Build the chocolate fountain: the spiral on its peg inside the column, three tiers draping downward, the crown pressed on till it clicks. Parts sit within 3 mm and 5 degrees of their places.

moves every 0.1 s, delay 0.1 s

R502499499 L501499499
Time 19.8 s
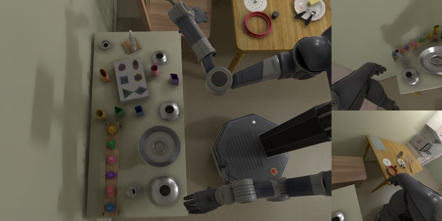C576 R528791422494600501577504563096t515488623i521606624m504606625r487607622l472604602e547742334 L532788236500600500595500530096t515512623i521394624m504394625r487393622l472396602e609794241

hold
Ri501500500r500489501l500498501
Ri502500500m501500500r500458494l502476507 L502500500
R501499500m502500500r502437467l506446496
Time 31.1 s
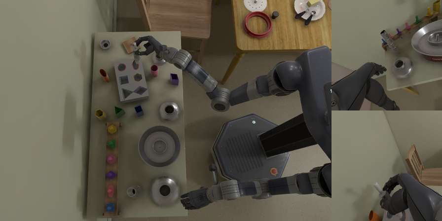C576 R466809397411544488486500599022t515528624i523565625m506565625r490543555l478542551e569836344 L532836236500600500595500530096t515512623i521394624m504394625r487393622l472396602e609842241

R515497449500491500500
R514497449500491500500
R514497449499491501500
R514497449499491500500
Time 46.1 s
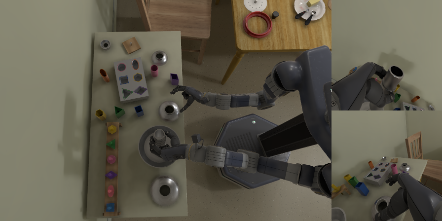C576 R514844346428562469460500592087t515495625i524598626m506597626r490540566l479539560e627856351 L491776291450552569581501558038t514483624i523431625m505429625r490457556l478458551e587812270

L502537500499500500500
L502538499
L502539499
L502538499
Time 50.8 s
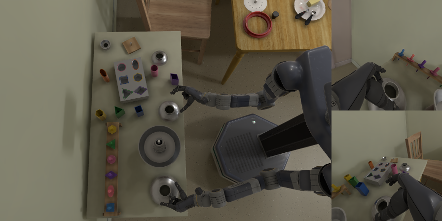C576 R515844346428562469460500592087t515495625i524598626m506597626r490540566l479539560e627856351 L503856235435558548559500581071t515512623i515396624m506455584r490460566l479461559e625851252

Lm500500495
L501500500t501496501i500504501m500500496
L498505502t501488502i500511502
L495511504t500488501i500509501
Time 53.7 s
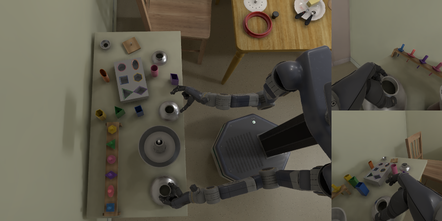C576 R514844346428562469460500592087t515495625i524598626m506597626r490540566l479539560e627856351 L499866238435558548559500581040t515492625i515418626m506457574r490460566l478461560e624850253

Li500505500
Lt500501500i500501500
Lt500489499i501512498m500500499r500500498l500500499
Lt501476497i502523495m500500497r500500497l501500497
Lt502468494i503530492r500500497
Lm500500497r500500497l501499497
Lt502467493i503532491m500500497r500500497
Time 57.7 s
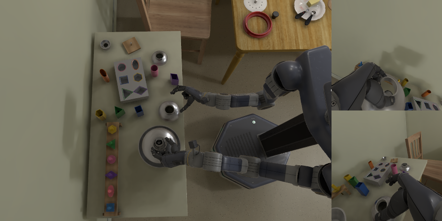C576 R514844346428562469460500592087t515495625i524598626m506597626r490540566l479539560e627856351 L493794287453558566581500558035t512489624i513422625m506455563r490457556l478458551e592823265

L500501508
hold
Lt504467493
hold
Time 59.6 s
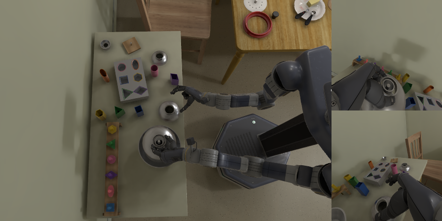C576 R514844346428562469460500592087t515495625i524598626m506597626r490540566l479539560e627856351 L492811290453558567581500558035t513489624i513422625m506455563r490457556l478458551e599832265

L501528499
L502527499
L502527500
L501526500
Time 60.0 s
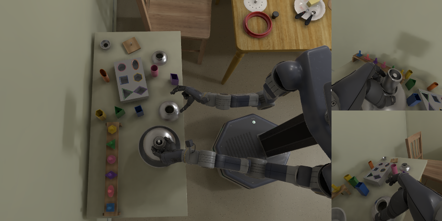C576 R514844346428562469460500592087t515495625i524598626m506597626r490540566l479539560e627856351 L492824290453558567581500558036t514489625i513422625m506455563r490457556l478458551e604837264

L501521499
L502517499
L502512499
L501510500
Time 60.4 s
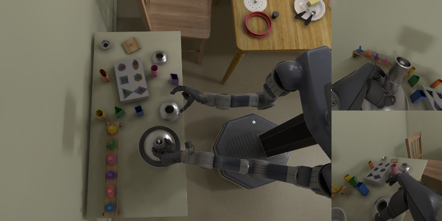C576 R514844346428562469460500592087t515495625i524598626m506597626r490540566l479539560e627856351 L492834290453558567581500558036t514489625i513422625m506455563r490457556l478458551e608840263

L501505500
hold
hold
hold
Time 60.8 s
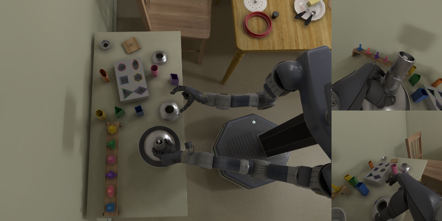C576 R515844346428562469460500592087t515495625i524598626m506597626r490540566l479539560e627856351 L492837290453558566581500558036t515489625i513422625m506455563r490457556l478458551e609841262

Ri500501500m500499500 Lt502467493
Rt501498500i498503500m499486498
Rt501496499i495505499m499460483
Rt500494498i493506498m500454464
Rt500494498i494505498m501466454
Rt500496499
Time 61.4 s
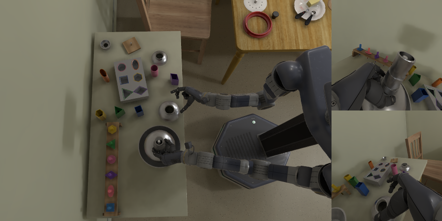C576 R515844346428562469460500592073t515492624i519603625m505557607r490540566l479539560e627856351 L492837290453558566581500558036t514489625i513422625m506455563r490457556l478458551e609841262

hold
hold
Rm500500499
R500503499t500508502i500492502 Lt500483498i503517498
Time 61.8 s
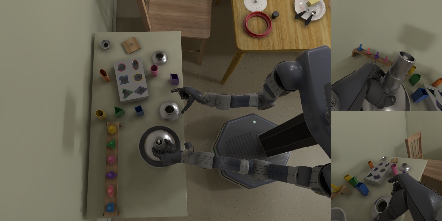C576 R514844346428562469460500592072t515488623i515606623m506543575r490540566l479539560e627856351 L492837290453558566581500558036t514489625i513422625m506455563r490457556l478458551e609841262

R499510498t500514503i500486503m500500498r500500499l500500499 Lt499500500i500501500
R496517497t500508502i500493502m500500499r499500500l500500499 L500499500t500501500i500499500
R493522496t500510502i500491502m500500498r500500498l500500498 L500498500t500502500i499498500
R492522496t500498499i500503499m500500501r500500501l500500501 L503497496t500503500i499497500
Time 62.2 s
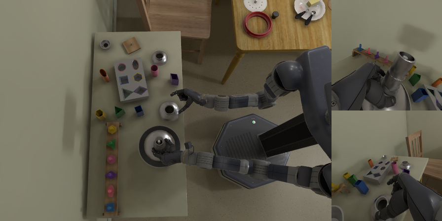C576 R513850346428562469460500592056t515498625i515596626m506543574r490540565l478539559e628855352 L492837290453558566581500558039t514491625i514420625m506455563r490457556l478458551e609841262

R494517497 L507495491t500506500i500492500m500501503r500501502l500501501
R497509498 L513492483t501508500i501489500m500501506r500500504l501503503
L519489475t501505500m500500506r500501504l500501504
R501499499 L523486469i501496500m500500506r500503504l500500505
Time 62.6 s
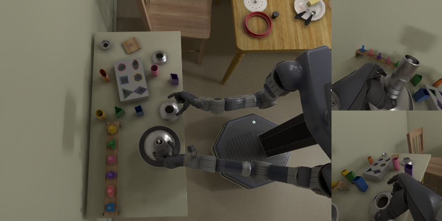C576 R510857345428563469460500592059t515497624i515598625m506543574r490540566l478539560e629855352 L496835285453558566581500558050t515498625i514410625m506456567r490457559l478460553e611843261

L525486465t500499500i501499500m500501505r500502504l501501504
L524487466m500501504r500502504l501501504
L522489470r500500502l501501503
L518492476r500500502
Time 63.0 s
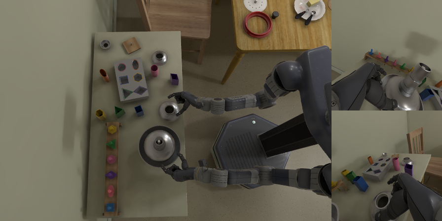C576 R510857344428562469460500592060t515496624i515598625m506543574r490540566l478539560e629855352 L506829270453558566581500558051t515498625i515408625m506457573r490460564l479461558e615846256

L513495483m500500501
L508497490r500500502
L503498496
hold
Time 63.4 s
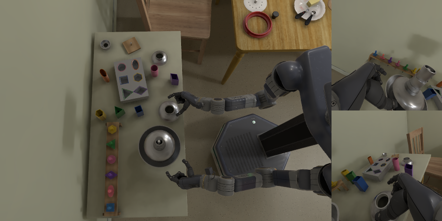C576 R510857344428562469460500592060t515496624i515598625m506543574r490540566l478539560e629855352 L511827264453558567581500558051t515498625i515408625m506457574r490460566l479461560e617848254

hold
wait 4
L501499501
hold
hold
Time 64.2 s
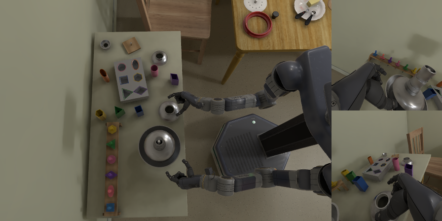C576 R510857344428562469460500592060t515496624i515598625m506543574r490540566l478539560e629855352 L511827264453558567581500558051t515498625i515408625m506457574r490460566l479461560e617847254

hold
R498506498499499500500t500506500i500494500
R495512497
R494516497t500506500i500495500
R493516497t500505500i500494500
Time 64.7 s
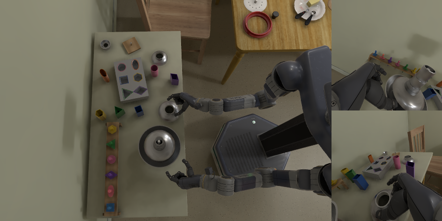C576 R508860344429562468459501591051t516502624i515592625m506543574r490540566l478539560e629855352 L511827264453558567581500558051t515498625i515408625m506457574r490460566l479461560e617847254

R494514497t500506500i500494500
R496510497t500505500i500494500
R498505498t500505500i500494500
Rt500505500i500495500
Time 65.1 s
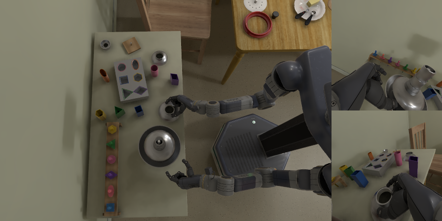C576 R506866342429562468459501591041t515508624i515585625m506543574r490540566l478539560e627856352 L511827264453558567581500558051t515498625i515408625m506457574r490460566l479461560e617847254

Ri500495500
Rt500504500i500495500
Rt500503500i500495500
Rt500504500i500499500
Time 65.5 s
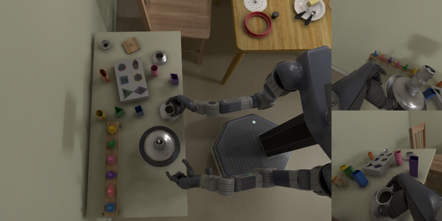C576 R506866342429562468459501591033t515513624i515579625m506543574r490540566l478539560e627856351 L511827264453558567581500558051t515498625i515408625m506457574r490460566l479461560e617847254

Rt499500500i500499500
Rt500512499i501488499m500500498r500500498l501500498
Rt501523496i502476495m500500497r500500497
Rt502531493i503469492m500500497r500500497l501500497
Rm500500497r500500497
Rt503533492i504468491m500500497r500500497l501500497
Rm500500497r500500497
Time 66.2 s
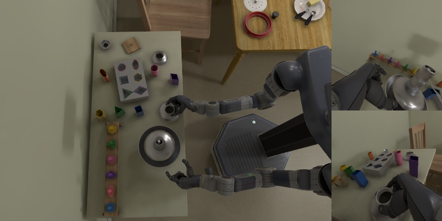C576 R506866342429562468459501591030t515515624i515576625m506543571r490540563l479539557e627856351 L511827264453558567581500558051t515498625i515408625m506457574r490460566l479461560e617847254

Rm500500497r500500497l500501498
Rt503533491m500500497r500501497l500500498
hold
R501498500m500500497r500501498l500501498
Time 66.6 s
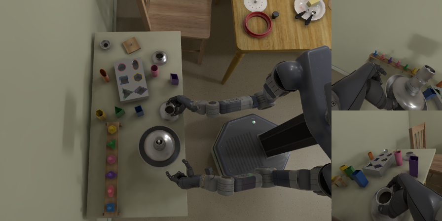C576 R506866342429562468459500591030t515515624i515576625m506544567r490540559l479540554e627856351 L511827264453558567581500558051t515498625i515408625m506457574r490460566l479461560e617847254

R501490500
R501480499500501501500
R500470498m500501498r499501499l500501499
R500463496
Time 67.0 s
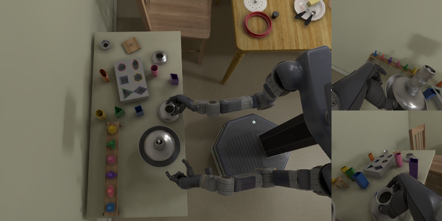C576 R506862342428562469460500592029t515516624i514577625m506544564r490541557l479540552e626856351 L511827264453558567581500558051t515498625i515408625m506457574r490460566l479461560e617847254

R500455495500498500500
R499450493500496500500m500501500r500501499l500501499
R498448491500495500500
R497448490500495500500
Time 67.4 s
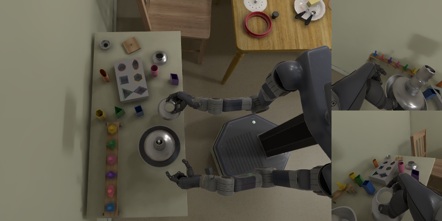C576 R505844340429562466458500591030t515516624i514577625m506545562r490542556l478542551e618856346 L511827264453558567581500558051t515498625i515408625m506457574r490460566l479461560e617847254

R497448488500494500500e459491473
R497448486500494500500
R497448485500494500500
R497449484500495501500
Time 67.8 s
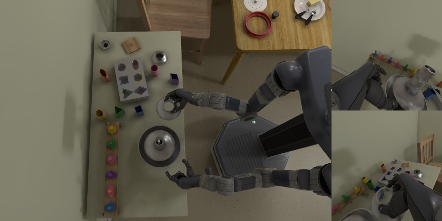C576 R504821335433562460450501587030t515516624i514577625m506545563r490543556l478542551e600852334 L511827264453558566581500558051t515498625i515408625m506457574r490460566l479461560e617848254

R495452479500495501500
R493457473500494500500
R491466464500494500500
R490476456500495501500
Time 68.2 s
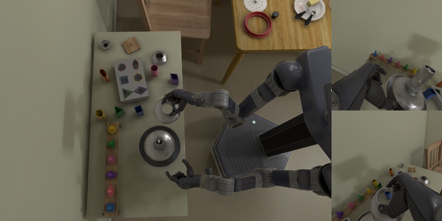C576 R501800325436562455443500582030t515516624i514577625m506545563r490543556l478542551e581840324 L511827264453558566581500558051t515498625i515408625m506457574r490460566l479461560e617848254

R489488453500495501500
R489497455500495500500
R491502461500495500500 L501500500
R493503468
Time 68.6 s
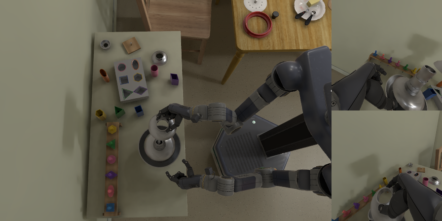C576 R496794305440563450436500577030t515516624i514577625m506545563r490543556l478542551e577833316 L511827264453558567581500558051t515498625i515408625m506457574r490460566l479461560e617848254

R495502475499498501500
R497501482
R499500491
hold
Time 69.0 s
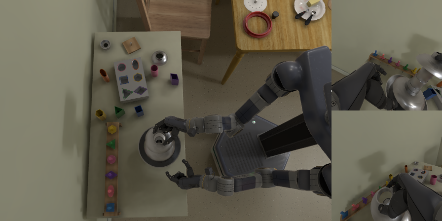C576 R493796293441562448434500575030t515516624i514577625m506545563r490543556l478542551e578832313 L511827264453558567581500558051t515498625i515408625m506457574r490460566l479461560e617848254

hold
hold
hold
hold
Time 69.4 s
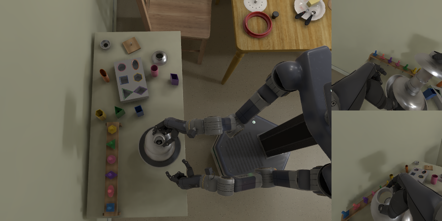C576 R493796292441562448434500575030t515516624i514577625m506545563r490543556l478542551e578832313 L511827264453558567581500558051t515498625i515408625m506457574r490460566l479461560e617848254

R502499501
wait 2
Rt502532491i505468490r500501500
hold
R501503501
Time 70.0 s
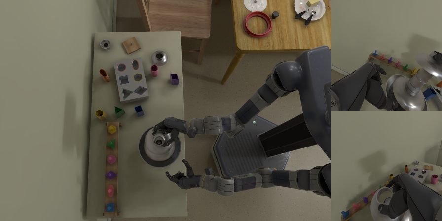C576 R493796292441562448434500575030t514516624i516577625m506545563r490543556l478542551e578832313 L511827264453558567581500558051t515498625i515408625m506457574r490460566l479461560e617848254

R501512501
R501520501
R501525501500500500500
R501528501t505532492
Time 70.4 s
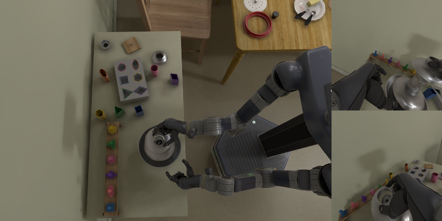C576 R493803293441562448434500575030t513516624i517576625m506545563r490543556l478542551e581836315 L511827264453558567581500558051t515498625i515408625m506457574r490460566l479461560e617848254

R501529500
R502529500
R502529500
R501526501t506533492
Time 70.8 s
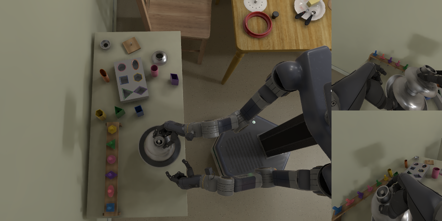C576 R493816293441562448434500575030t514515624i517576625m506545563r490543556l478542551e588843320 L511827264453558567581500558051t515498625i515408625m506457574r490460566l479461560e617848254

R501521501
R501516500
R501513500
R501509500
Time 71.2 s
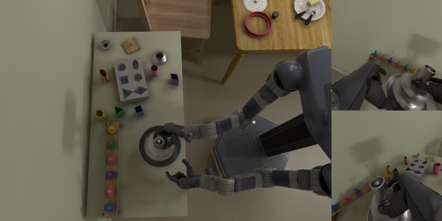C576 R493825293441562448434500575031t516515624i517576625m506545563r490543556l478542551e593847324 L511827264453558567581500558051t515498625i515408625m506457574r490460566l479461560e617848254

hold
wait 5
R501499499
hold
hold
